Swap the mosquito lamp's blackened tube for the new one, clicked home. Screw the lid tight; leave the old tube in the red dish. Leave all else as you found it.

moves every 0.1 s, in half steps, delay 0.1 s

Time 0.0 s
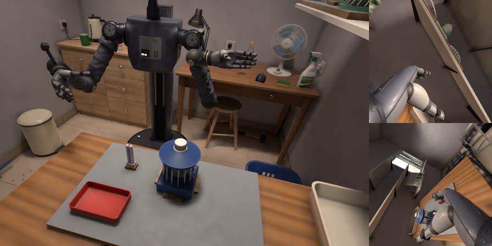C535 R406581422595492471474524406096t515488623i521606624m504606625r487607622l472604602e366631522 L556555440539483410408501460096t515512623i521394624m504394625r487393622l472396602e542634501

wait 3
Re503494506 Le502496513
Re504488509 L500502500e502492522
Re505486512 Le502490526
Re507486513 Le502488529
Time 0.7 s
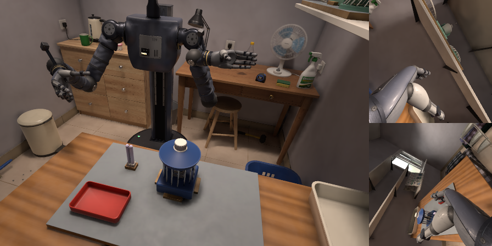C535 R406581422595492471474524406096t515488623i521606624m504606625r487607622l472604602e367630523 L556555440539483410408501460096t515512623i521394624m504394625r487393622l472396602e542633503

R500502500e507482516 Le503484531
Re507480516 Le504480534
Re509476516 Le504478539
Re509474516 Le503474540
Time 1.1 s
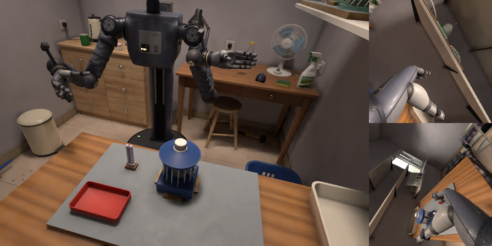C535 R406582422596492471474524406096t515488623i521606624m504606625r487607622l472604602e368626526 L556555440539483410408501460096t515512623i521394624m504394625r487393622l472396602e543630509

Re510472519 Le503472540
R500502500e511470517 Le503470540
Re511470517 Le503468540
Re510468515 Le502466538
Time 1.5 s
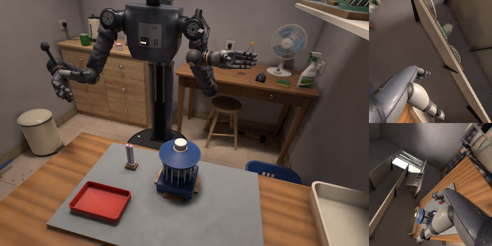C535 R406582422595492471474524406096t515488623i521606624m504606625r487607622l472604602e371620530 L556555440539483410408501460096t515512623i521394624m504394625r487393622l472396602e543624518

Re510468515 Le501466535
Re511468513 Le501464535
Re511468513 Le502462533
Re511468513 Le501462530
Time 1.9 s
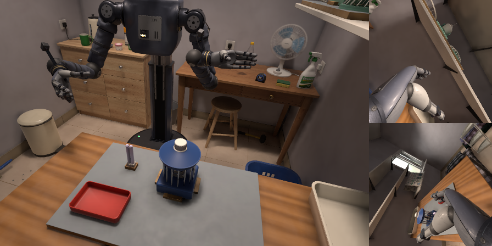C535 R406582422596492471474524406096t515488623i521606624m504606625r487607622l472604602e373613533 L556555440539483410408501460096t515512623i521394624m504394625r487393622l472396602e543616526

Re510468510 Le501462528
Re510468510 Le502462526
R500500500e511468509 L500498500e501462523
Re511472506 Le498468520
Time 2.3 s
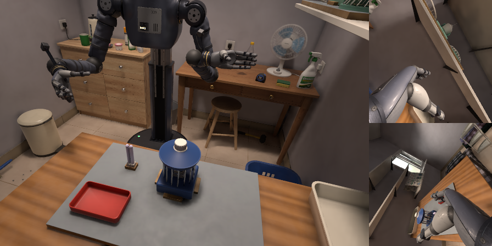C535 R406582422596492471474524406096t515488623i521606624m504606625r487607622l472604602e375605535 L556556440539483410408501460096t515512623i521394624m504394625r487393622l472396602e544608533

Re507478504 Le498474515
Re505484503 Le500480512
R500498500e504486502 Le501484507
Re504490502 L500498500
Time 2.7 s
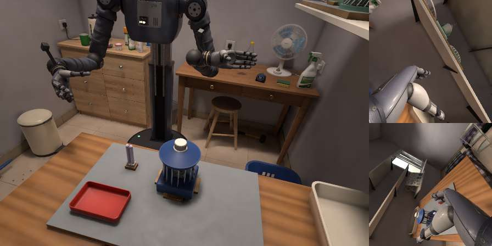C535 R406582422596492471474524406096t515488623i521606624m504606625r487607622l472604602e377600536 L556555440539483410408501460096t515512623i521394624m504394625r487393622l472396602e544601536

hold
hold
hold
hold
B502500502
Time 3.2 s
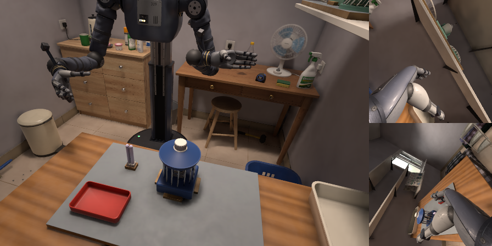C535 R406582422595492471474524406096t515488623i521606624m504606625r487607622l472604602e378599537 L556555440539483410408501460096t515512623i521394624m504394625r487393622l472396602e544600537

B510500510
B522500524
L501502494 B535501538
B546502550
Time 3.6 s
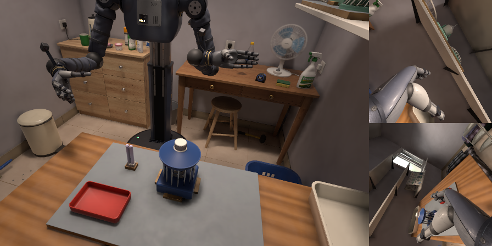C535 R410581417596492474477523406096t515488623i521606624m504606625r487607622l472604602e378599529 L559555440542482411410501457096t515512623i521394624m504394625r487393622l472396602e544600535

R505504491 B554503557
L504502497 B559503562
B562504564
B561504564
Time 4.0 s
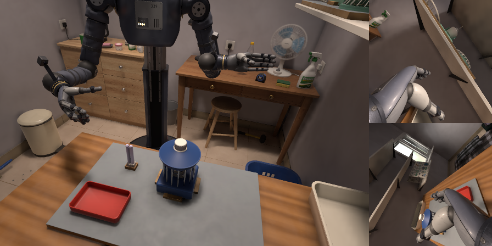C535 R434582386599492491493524403096t515488623i521606624m504606625r487607622l472604602e383599493 L577555434557483419418501442096t515512623i521394624m504394625r487393622l472396602e546600527

B557503560
B551503552
B542502544
B531501532
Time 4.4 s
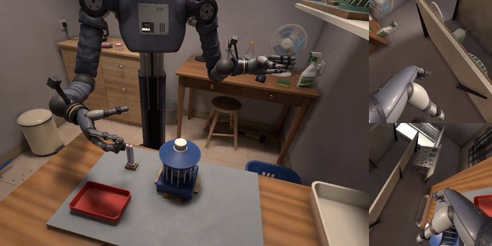C535 R466582358599492510512524404096t515488623i521606624m504606625r487607622l472604602e395599454 L598556432571483431431501428096t515512623i521394624m504394625r487393622l472396602e549600518

L497498505 B519501519
R494496506
R493496505 L495496504
hold
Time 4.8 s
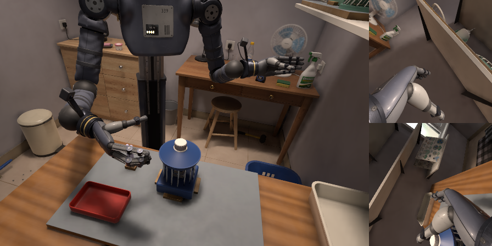C535 R478582350598492517518524405096t515488623i521606624m504606625r487607622l472604602e402599440 L605556432575483436436501424096t515512623i521394624m504394625r487393622l472396602e551600514

hold
hold
hold
hold
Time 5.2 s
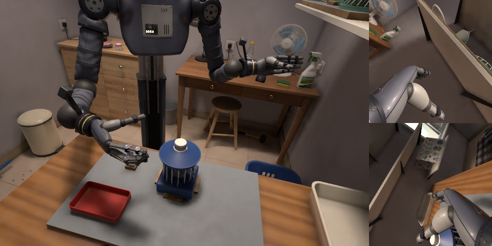C535 R477581351598492516518524405096t515488623i521606624m504606625r487607622l472604602e401599441 L604555433575483436435501424096t515512623i521394624m504394625r487393622l472396602e550600514

hold
hold
Lr500504501
Li501500500m501500500r500524499l501512505
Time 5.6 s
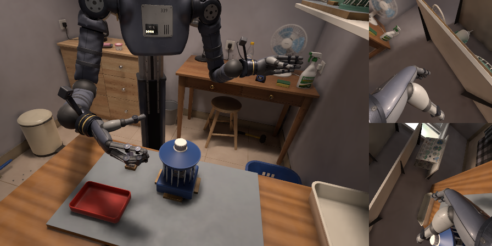C535 R477581351598492516518524405096t515488623i521606624m504606625r487607622l472604602e401599441 L604555433575483436435501424096t515512623i521394624m504394625r487393622l472396602e550600514

Li502500500m502500500r501558481l505543504
Lr502560455l507563481
Li502500500r502539451l505551456
Lr502512467l503523458
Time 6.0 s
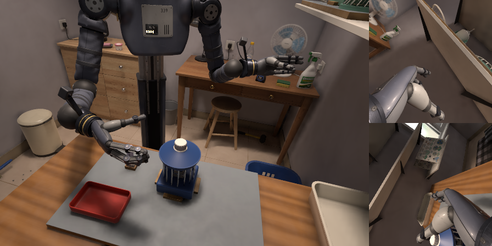C535 R477581351598492516518524405096t515488623i521606624m504606625r487607622l472604602e401599441 L604555433575483436435501424096t515512623i523395624m506394625r488449603l476439605e550600514

hold
Ll500498493
Lr500499495l500499496
Ri499500500m500490500r500497501 Ll500499496
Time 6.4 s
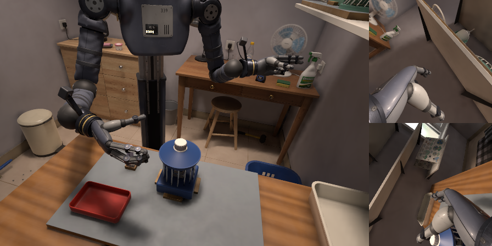C535 R477581351598492516518524405096t515488623i521606624m504606625r487607622l472604602e401599441 L604555433575483436435501424096t515512623i524395624m506394625r490461571l479461563e550600514

Ri497500500m500466493r500476499l501488505
Ri495500500m501445471r501442481l504457504
Ri495500500m502450457r502440455l507437481
Rm502472461r503461449l506449456
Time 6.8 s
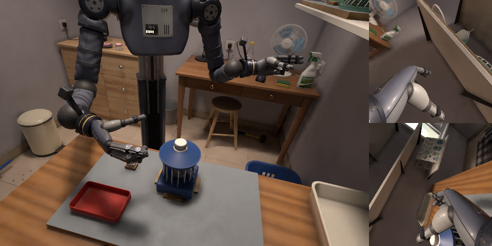C535 R477581351598492516518524405085t515488623i518605624m505571617r487578620l473588608e401599441 L604555433575483436435501424096t515512623i524395624m506394625r490460566l479460560e550600514

Rm501492479r502488467l503477458
Rm501497492l500498475
Rm500500495r500500498l500501494
Rm500500496r500501495l500501496
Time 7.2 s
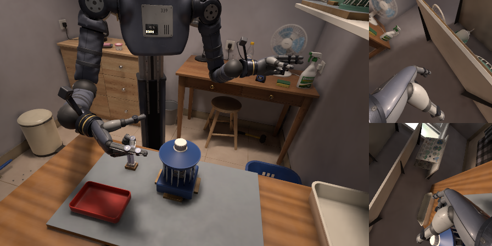C535 R477581351598492516518524405072t515488623i515605624m506544578r490539571l478538564e401599441 L604555433575483436435501424096t515512623i524395624m506394625r490460566l479460560e550600514

Rt500506502i500488502 L497500496504502500500t500494501i500510501m500507500
R497500501495500502500t500512502i500483502 L492502489514504503500t500488501i500515501m500512500
R496502503491500504500t500511501i500484501 L485504478527506506500t500488501i500514500m500512500
R494502503489500503500t500511500i500489500 L475504466540510506500t500487500i500511500m500512500
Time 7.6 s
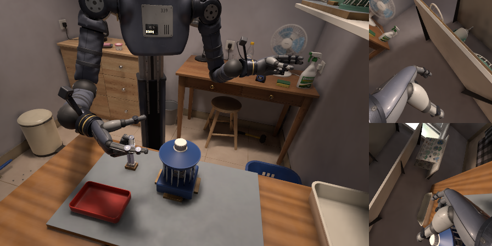C535 R477581351598492516518523404066t515490624i515599625m506544575r490540566l478539560e401599441 L604555432575485435435503424095t515509624i524401625m506398625r490460566l479460560e551600514

R494502503489500503500t500509500i500489500 L466506454555516508500t500488500i500511500m500512500e517496477
R493502505486500504500t500510500i500488500 L456508444570524509500t500487500i500506500m500512500e527494464
R492502507481500505500t500511500i500489500 L449510435579530510500t500494500i500505500m500505500e531494448
R490504506476502507500t500509500i500490500 L445514433582536509500t500496500m500505500e531490435
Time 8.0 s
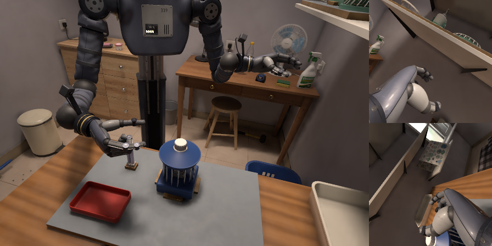C535 R476582351599497517517514402040t515506625i515580626m506544575r490540566l478539560e401599442 L596558421566520427425528440059t515491624i524418625m506415625r490460566l479460560e554600508

R487506507474502511500t500509500i500494500 L445516433583542507500t500495500i500504500r500500499e532486426
R484506509471502511500t500509500i500496500 L444516437579546505500t500499500i500501500m501502500r500499500e533480420
R484506509470502513500t500510500 L443516439576550503500t500493499i500504499m500504499r500500499e532474417
R485506510469502515500t500507499i501489498m500500499r500500499l501500499 L442518440572556501500t500501500i500499500m501500500r500500501e530468421
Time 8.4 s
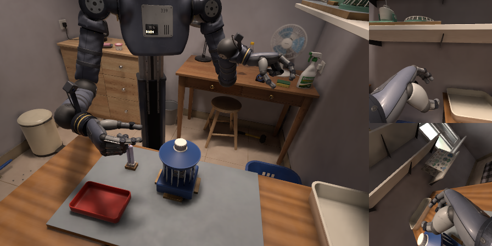C535 R473584353599508515515495401024t515518625i515571626m506543574r490540566l478539560e400600445 L583564407542566438412546489050t515485624i524421625m506420625r490460566l479460559e561597492

R485506510469502515500t500501500i500499500m500501500r499500500 L440520444568562501500i500499500
R485506510468502517500t500501500m500501500r500500501 L439522448564566499500m500499500
R484508512470502518500m500500501r500500501 L437522449560570499500
R483508511471502519500 L438524452556574499500
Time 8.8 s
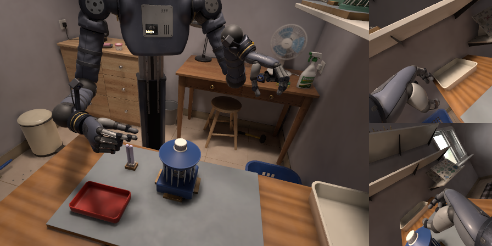C535 R469586355597522510516473405018t515523625i516567625m506544574r490540566l479539559e398601448 L569569396520592467421535551050t515486624i524421625m507420625r490460566l479460559e566590476

R484510509471502520500 L436524455549576498500
R485510510472502521500 L436524458544578499500
R485508510474502522500 L436526462538582501500
R485510510476502523500 L434528466534584501500
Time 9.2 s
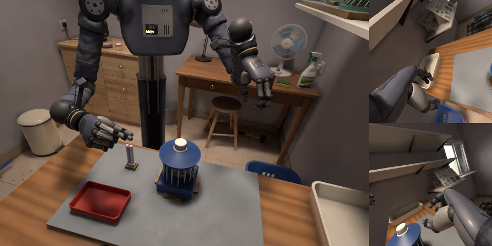C535 R466588357592538501520456413017t515524625i516569626m506544575r490540566l479539559e396601451 L555574387511599497465507593051t515486624i524420625m506421625r490460567l479460559e568582463

R486512513477502526500 L434526466530586500500
R487514511478502527500 L432526469524588502500
R487514511480502528500 L433526472519588503500
R487512511482502529500 L434528475516588504500
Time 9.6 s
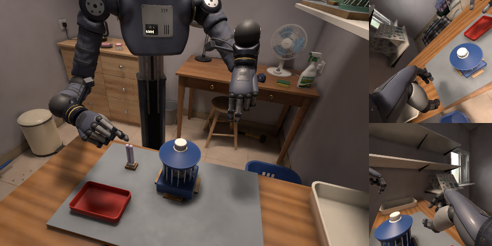C535 R462592359583555491528445421017t515524625i516569626m506544575r490540566l479539559e391600454 L541580380516598513529483594051t515486624i524420625m506421625r490460567l479460559e567576454

R485514510485502531500 L433528477515588506500
R488516509489502533500 L434526479511588509500
R489516508491502534500 L432526483508590511500
R491516509493502533500 L431528485506590515500e481454455
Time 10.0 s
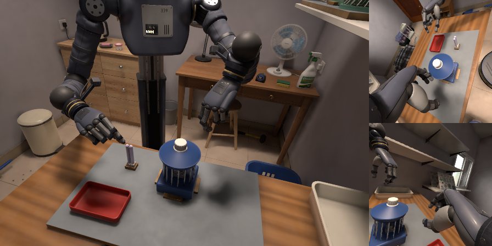C535 R458596361568571482540444428017t515524625i516569626m506544575r490540566l479539559e385598455 L526586375520597512582476553051t515486624i524420625m506421625r490460567l479460559e561570444

R492514507497502530500 L431526485504588518500e492436452
R493512505502502526500 L437526486502584522500e483436452
R494510503504502523500 L444524490500572521500e470448458
R495510504503502520500 L461516492500550516500e465470472
